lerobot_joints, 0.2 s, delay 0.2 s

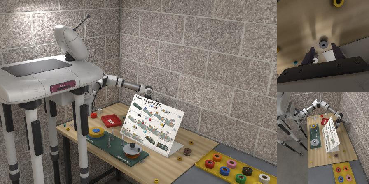R joints -38 101 107 87 74 80 -35, 782 -29 46, -12 2 -99, -17 -99 0, 56. Torso joints 641. Base. Camera -660 -1250 996, 69 62 -36, 68 -73 3
{"j1.pos": -38.0, "j2.pos": 100.6, "j3.pos": 106.6, "j4.pos": 87.2, "j5.pos": 74.1, "j6.pos": 79.8, "j7.pos": -35.2, "grip.pos": 51, "t1.pos": 641.2, "forward.pos": 0.0, "left.pos": 0.0, "turn_left.pos": 0.0}

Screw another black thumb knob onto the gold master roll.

{"j1.pos": -38.0, "j2.pos": 100.5, "j3.pos": 106.8, "j4.pos": 87.3, "j5.pos": 74.4, "j6.pos": 79.5, "j7.pos": -35.6, "grip.pos": 51, "t1.pos": 641.2, "forward.pos": -0.1, "left.pos": -0.1, "turn_left.pos": 0.0}
